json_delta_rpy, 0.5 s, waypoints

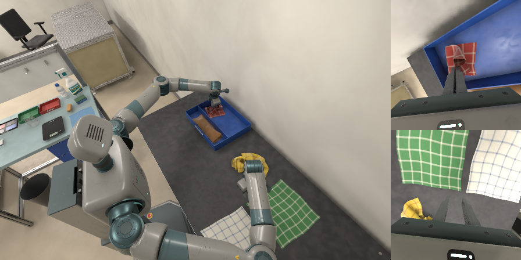R 593 -163 111, 0 0 -100, -98 -18 0, 38. L 696 542 84, 3 36 -93, -7 -93 -36, 3. Base. Camera 320 -497 1150, 12 63 -77, 93 -35 -13

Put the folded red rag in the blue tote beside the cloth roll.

{"right": {"position": {"x": 0.0, "y": 0.1, "z": 0.0}}, "left": {"position": {"x": -2.3, "y": -15.0, "z": -28.3}, "rotation": {"roll": 9.6, "pitch": -0.9, "yaw": -3.5}, "grip": 0.04}, "base": {"forward": 0.0, "left": 0.1, "turn_left": 0.0}}
